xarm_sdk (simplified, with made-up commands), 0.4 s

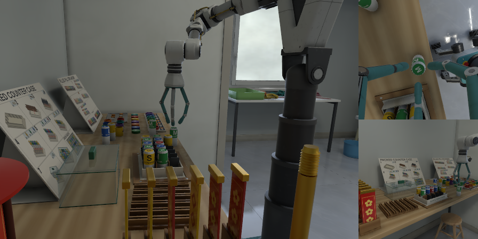R 372 -294 106, 0 0 -100, -66 75 0, 41, tips 0 -27 200, 23 13 199, -23 13 199. Base. Camera 619 742 349, -25 -95 -21, -97 25 2
arm.set_servo_cartesian([371.8, -294.2, 105.7, 179.8, -0.1, -138.8])
arm.set_gripper_position(197)
arm.move_thumb(0.0, -27.0, 199.6)
arm.move_index(23.2, 13.2, 199.4)
arm.move_middle(-22.9, 13.1, 199.2)
base.move(0.0, 0.0, 0.0)

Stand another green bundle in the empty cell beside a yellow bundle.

arm.set_servo_cartesian([372.3, -293.6, 96.2, 180.0, -0.1, -138.8])
arm.move_thumb(0.0, -27.2, 199.7)
arm.move_index(23.3, 13.4, 199.3)
arm.move_middle(-22.9, 13.3, 199.2)
base.move(0.1, 0.0, 0.0)
